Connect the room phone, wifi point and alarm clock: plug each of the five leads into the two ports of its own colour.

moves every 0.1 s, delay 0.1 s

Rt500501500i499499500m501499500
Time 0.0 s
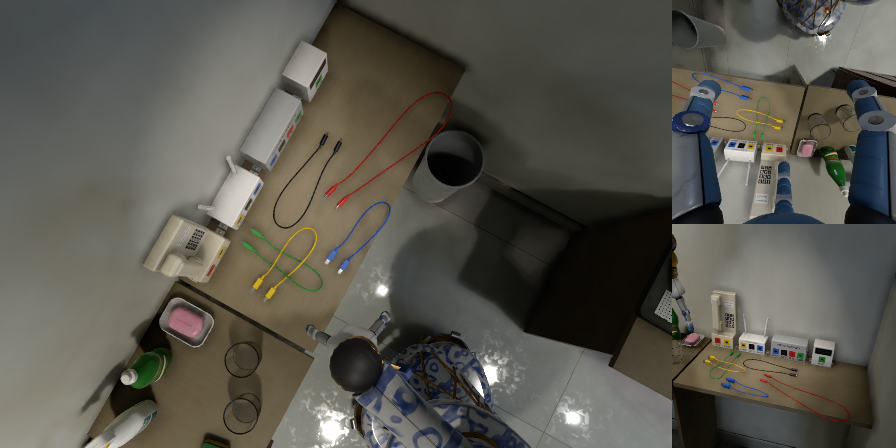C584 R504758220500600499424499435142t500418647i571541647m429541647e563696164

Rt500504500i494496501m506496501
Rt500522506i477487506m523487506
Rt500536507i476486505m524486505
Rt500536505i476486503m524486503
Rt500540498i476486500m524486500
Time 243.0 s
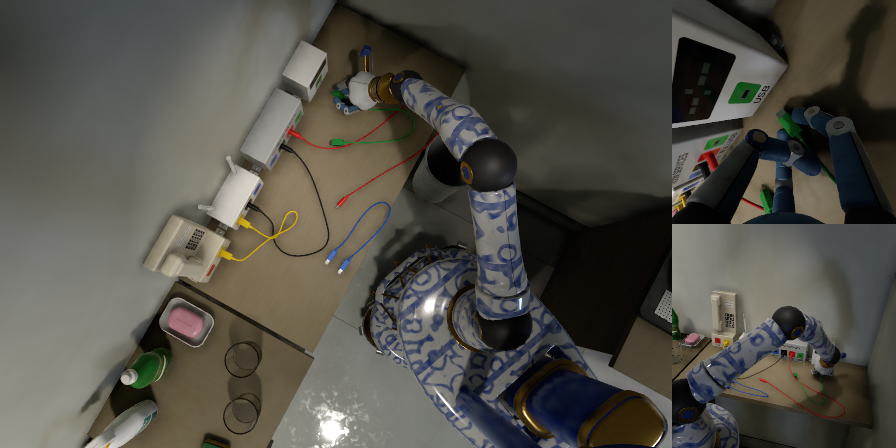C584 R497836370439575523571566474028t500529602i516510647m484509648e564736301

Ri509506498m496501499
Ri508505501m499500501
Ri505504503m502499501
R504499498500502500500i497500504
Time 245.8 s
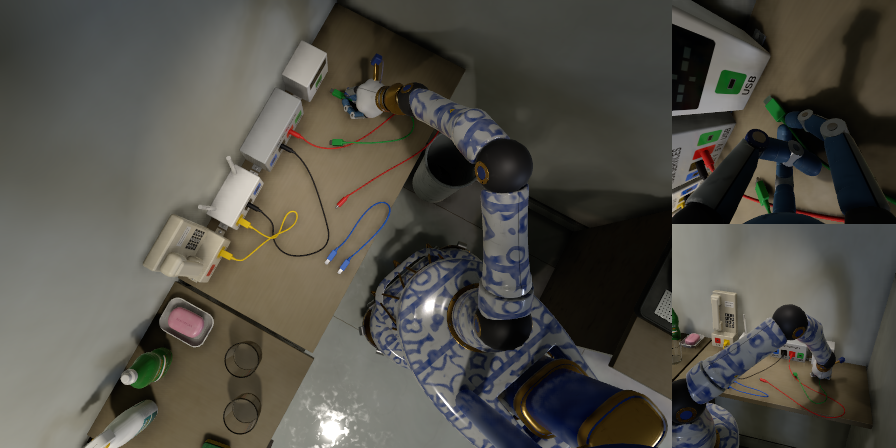C584 R502837367441575529568566467015t500529602i509504645m492504645e570732299

Ri479492485m520491485
Ri480496487m520495486
Ri480499489m520497488
Rm520498488
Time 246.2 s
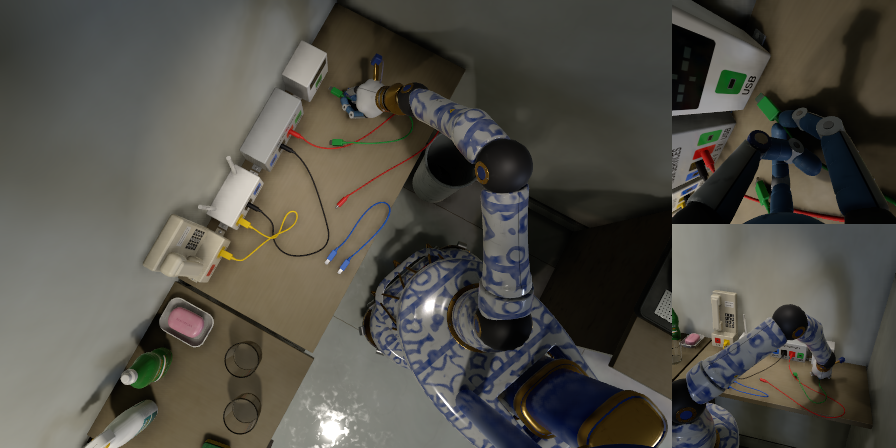C584 R502837367441575529568566467014t500529602i508498643m492498643e570732299

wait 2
R498494499506499495500
R495488499513499490500
R494485498516500489500
R495487499515501490500
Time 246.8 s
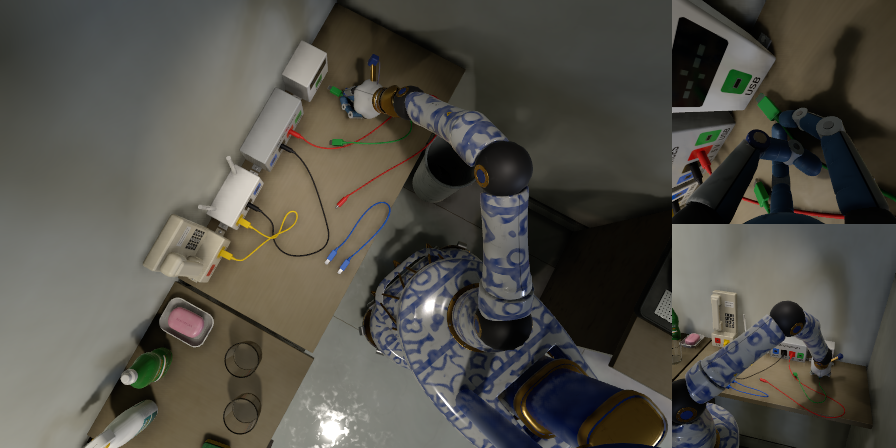C584 R501834367446577535573563474014t500529602i508498643m492498643e569729297

R497492500509501493500
hold
hold
R501499500
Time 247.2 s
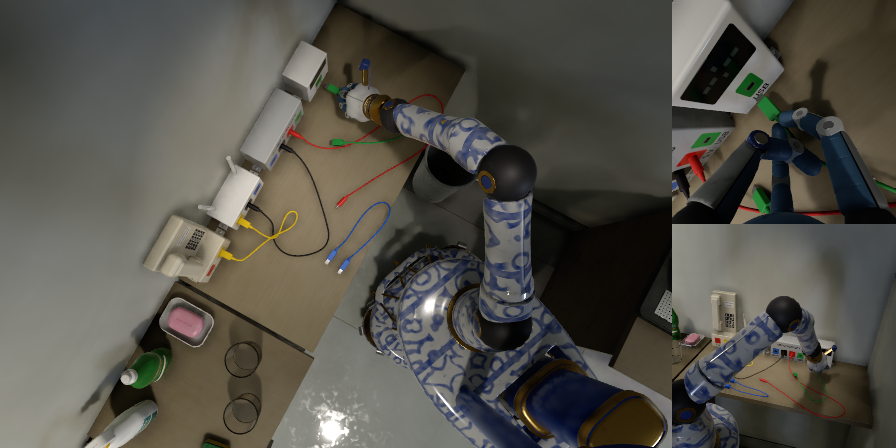C584 R500831367454576546579559482014t500529602i508498643m492498643e569727295

R500499500
R496500503502499499500
R492500505503499499500
R491500505502500499500
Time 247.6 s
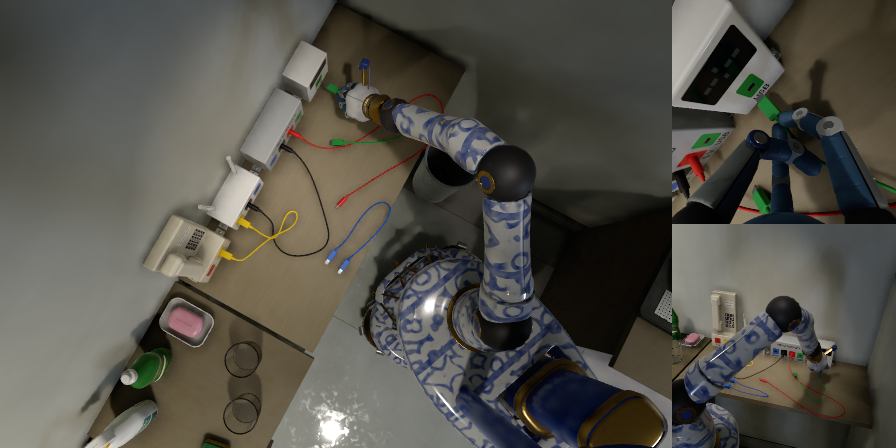C584 R499831368455576547579558483014t500529602i508498643m492498643e569727295

R492500504
R494500503
R496499503
R497499502501500500500
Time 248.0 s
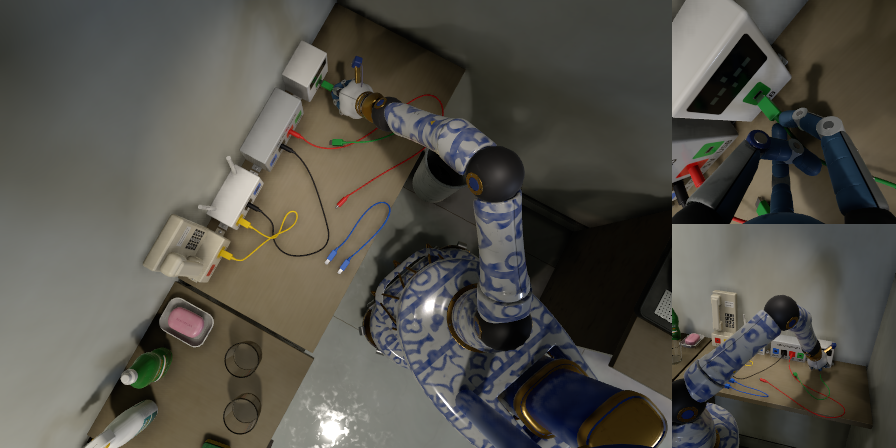C584 R496831370455575548580558484014t500529602i508498643m492498643e564728295

hold
hold
hold
R498500500
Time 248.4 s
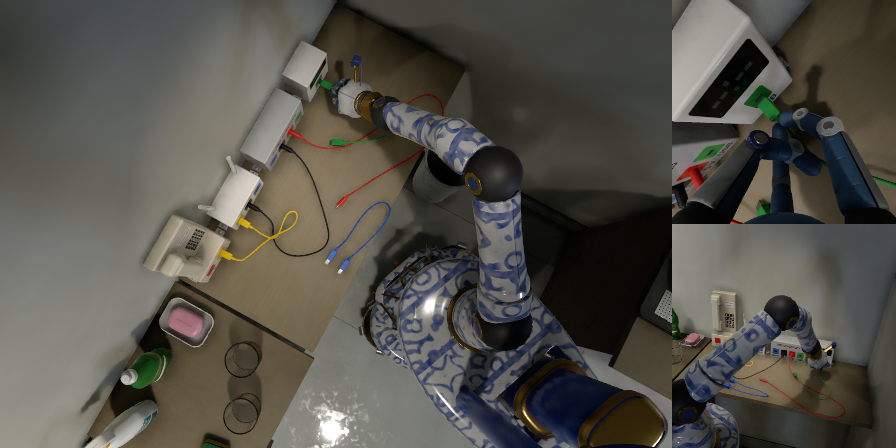C584 R495830370455575549580558484014t500529602i508499643m492499643e564728295

R497500500
R496500501501500500500
R496499501
R496500501501500500500
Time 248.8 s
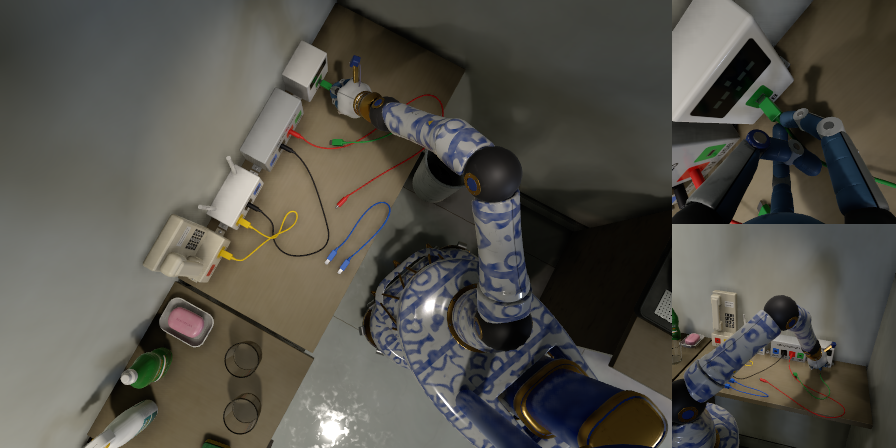C584 R495830370456575549580558484014t500529602i508499643m492500643e564728295

hold
hold
hold
R495498501
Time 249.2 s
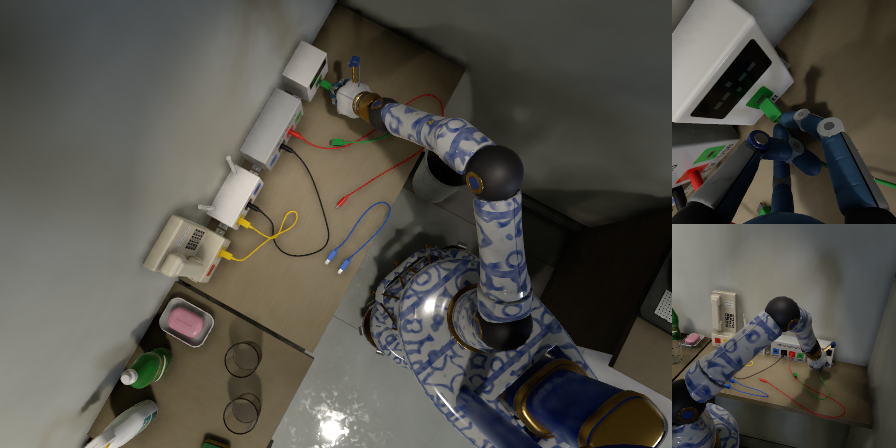C584 R495830370456574550580558485014t500529602i507500643m492500643e564729296

R494497502
R493498502
R492499503
R492499503i480494488m521493487
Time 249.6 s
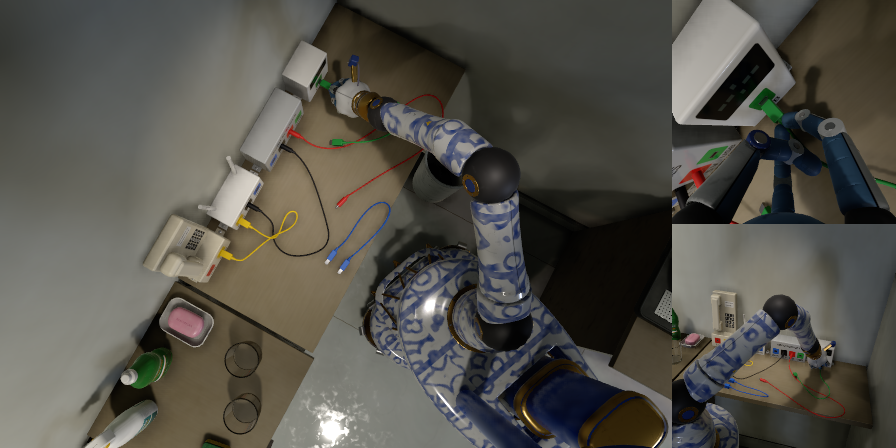C584 R494830370456574550580558485014t500529602i507502644m492502643e562728295

Rm521492486
hold
hold
R492501502
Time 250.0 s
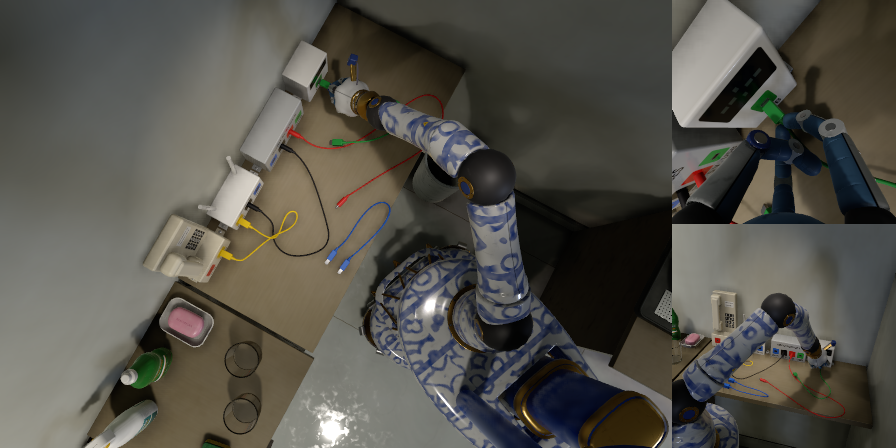C584 R494829371456575550580558485014t500529602i507503644m492503644e561728294

R490502503
R489502503
R489501503
R489500503
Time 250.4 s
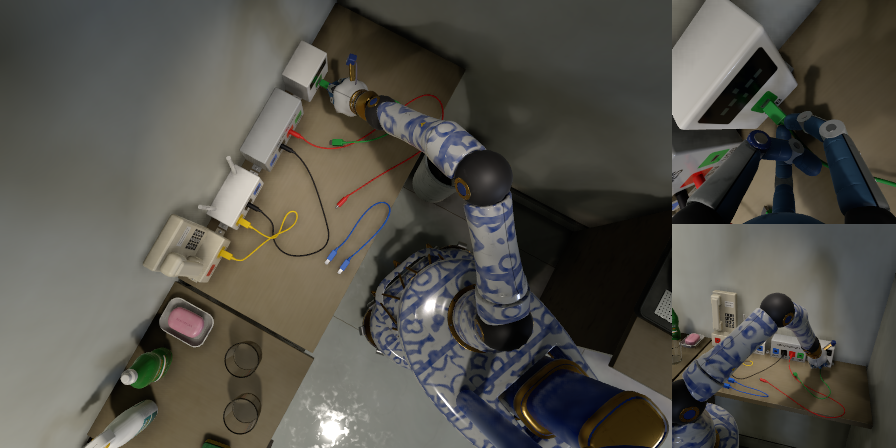C584 R493830371456575550580557484016t500529602i506506644m492505644e559728294

hold
hold
R491499502
R490497502
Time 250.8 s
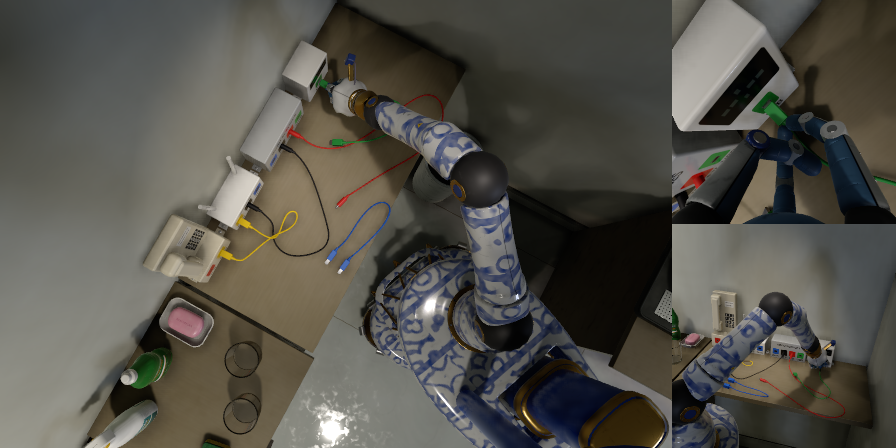C584 R492830371457575550581557484017t500529602i506508644m492506644e557728293

R488497502
R487497504
hold
hold
